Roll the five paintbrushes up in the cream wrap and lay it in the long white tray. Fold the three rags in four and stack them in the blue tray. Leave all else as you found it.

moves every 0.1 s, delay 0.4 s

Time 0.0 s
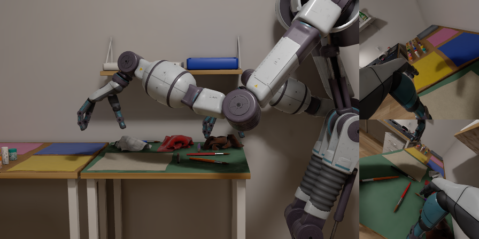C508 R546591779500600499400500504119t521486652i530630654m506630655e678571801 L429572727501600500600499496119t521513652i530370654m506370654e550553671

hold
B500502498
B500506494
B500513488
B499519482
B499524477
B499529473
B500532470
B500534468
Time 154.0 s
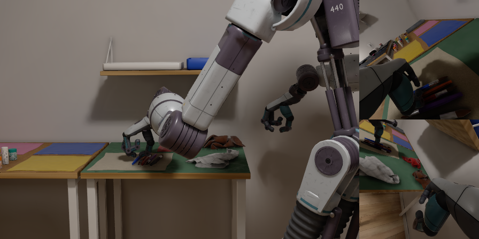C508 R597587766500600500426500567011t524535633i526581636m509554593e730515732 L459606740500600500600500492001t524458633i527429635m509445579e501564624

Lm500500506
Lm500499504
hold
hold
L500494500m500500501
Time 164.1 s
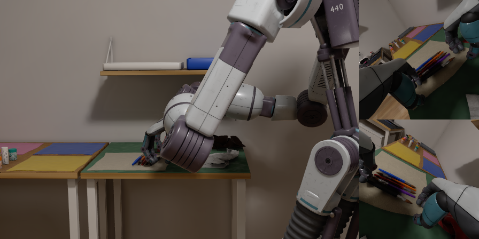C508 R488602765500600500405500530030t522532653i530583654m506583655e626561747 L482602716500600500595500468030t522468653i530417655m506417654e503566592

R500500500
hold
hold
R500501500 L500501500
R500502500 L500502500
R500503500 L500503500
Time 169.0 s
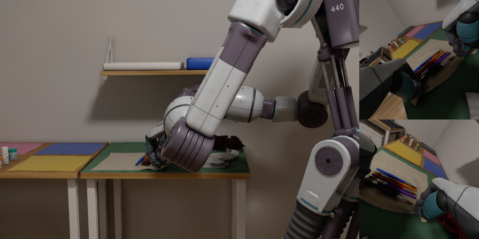C508 R488605764500600500405500530000t520552653i531561655m506559654e626562746 L482605716500600500595500468000t520448653i529436655m506440653e504566592

R498493500503500501500 L498493499503499502500
R499492499503500501500 L499491499503500502500
R499492499503500501500t503519493 L499492499502500501500
R499494499502500501500 L499494500502500501500
R499496499501500501500 L499497500502500501500
Rt501500500i499500500m500504501 L499499500
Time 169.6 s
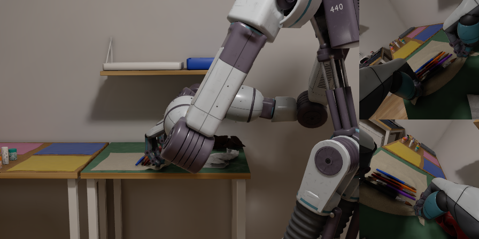C508 R487603764499600503404498529000t520551653i531561655m506559654e626562746 L481603716499600503595502469000t520448653i529436655m506440653e504566591

Ri499503500m500506501 Lt502501500i501500499m500496501
hold
hold
Lt501498499
hold
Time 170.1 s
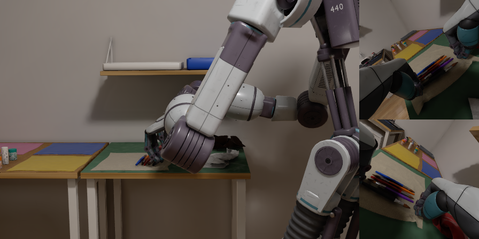C508 R486600764497600506404495529000t520551654i531562655m506559654e626562746 L481600716497600507595505469000t520448653i529436655m506440653e504566589

Ri500503500 Lt501497499i500503499m500501499
Ri500503500 Lt501497499
Rt501502499i500504500 Lm500501500
Ri500504500
Lt501497499
Rt502503499i501503500
Rt502504499i501503500m500499499
hold
Ri500503500
Ri500503500
Ri500503500
Rt501501499i500506501m500503501 Lt501500500i500499500m500498500
R500500501500499500500t501490500i501516502m499514501 L501500499499499500500t501512501i500488502m500489501
R500500502t501477500i502527502m500520501 L501500498499498499500t501521501i501480501m499472503
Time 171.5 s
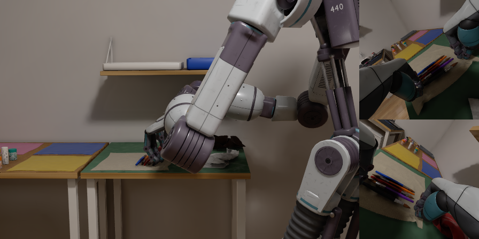C508 R487600764497600506404495529000t519548654i530561654m506564654e626562746 L481600716497600507595505469000t520448653i530435655m506437654e504566589

R501500503499498499500t501475500i501529500m500522500 L500500498499498499500t501524500i500474499m500479500
R501501503498498499500t501481500i499519499 L500500498498498499500t500521500i500481499m501488499
R500500503498498499500t501492499i499510498m500511499 L500499498498497499500t500512499m501492498
R500500502498498499500m500506500 L500500497498497499500t500505500i499497500
R501500503498498499500 L501500497498497499500
R501501503498498499500i499500500 L501500498498497499500
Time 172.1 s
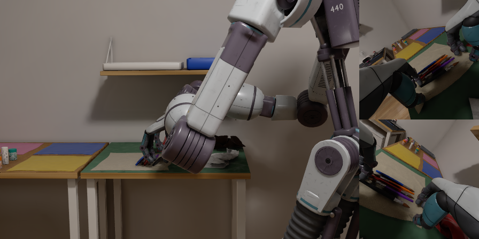C508 R487600765498600505404496527039t520527654i531588656m506585655e626561747 L481600715498600505596504471035t521469654i530413655m505414656e504566590

R500500503498498499500 L501499498498498499500
R500500502499498499500t500500501 L500499498499498499500
R500500501499498499500 L500500498499498500500
R500500500 L500500499499499500500
L500500500
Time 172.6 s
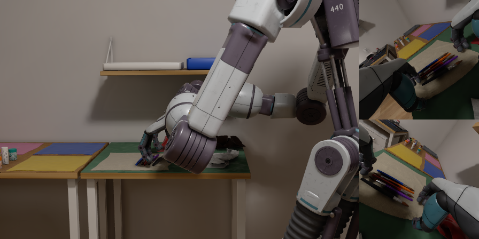C508 R487600766499600502403499524050t521523653i530594654m506593655e626559749 L481600714499600501597501477050t521477653i529407655m506407654e505567592

hold
hold
hold
R499501500t500503500i500497500m500497500 L498500499t500498500i500501500
R498501500500499500500t501505499m500498499 L496500497500499500500t500494500i500503500m500501500
R496501499t500502500i500499500m500499500 L494501496t500498500i500502500
